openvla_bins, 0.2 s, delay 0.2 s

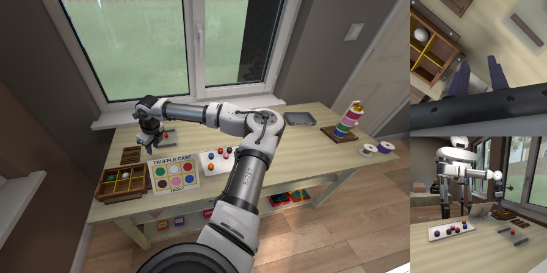R -227 52 682, -18 66 73, 42 -62 66, 30. Base. Camera 1372, 0 -74 -68

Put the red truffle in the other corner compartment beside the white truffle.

169 120 138 125 155 149 77 128 128 128
